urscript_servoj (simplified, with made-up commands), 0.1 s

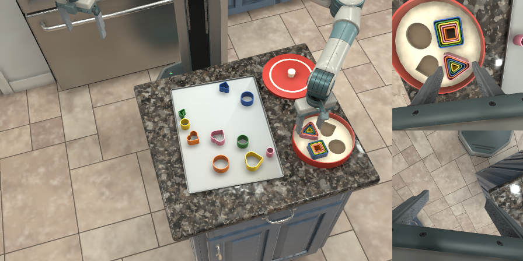R joints 103 50 -84 126 106 -98 77, 469 -229 235, 0 0 -100, 0 100 0, 128. L joints 75 78 -80 87 -93 86 43, 527 636 57, -1 0 -100, 57 -82 0, 66. Torso joints 768. Base. Camera 1483 633 1481, -49 -22 -84, -33 94 -6
right: servoj([1.7929, 0.8746, -1.4601, 2.1958, 1.8519, -1.7109, 1.3503])
right: rq_move(0)
left: servoj([1.3150, 1.3624, -1.3924, 1.5139, -1.6204, 1.4979, 0.7509])
left: rq_move(124)
set_torso([0.768])
set_base([0.000, 0.000, 0.0000])

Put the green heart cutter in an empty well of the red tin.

left: servoj([1.3535, 1.3585, -1.3661, 1.5535, -1.6160, 1.5651, 0.8103])
left: rq_move(185)
